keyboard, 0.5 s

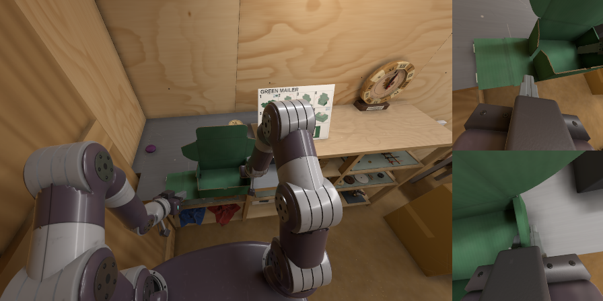R 100 688 460, -5 90 43, 100 1 10, 13. L -176 646 332, 32 65 69, 95 -18 -27, 0. Base. Camera 1610, 0 75 67, 100 0 0

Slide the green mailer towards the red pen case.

R> d61 r1 w4 x8 L> d31 f65 s25 i7 e10 l6
